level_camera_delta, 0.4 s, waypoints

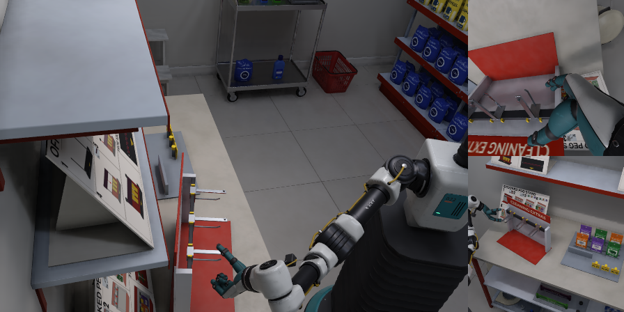R 53 982 697, -68 17 71, 1 97 -23, 96, tips 15 -12 123, 24 106 124, 6 106 125, -10 40 66, -21 39 60. Base. Camera 1226, 6 65 76, 100 -10 0

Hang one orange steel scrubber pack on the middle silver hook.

R505489507485517501500t500500500i500500500m500500500r500500499l500500500 B500500500
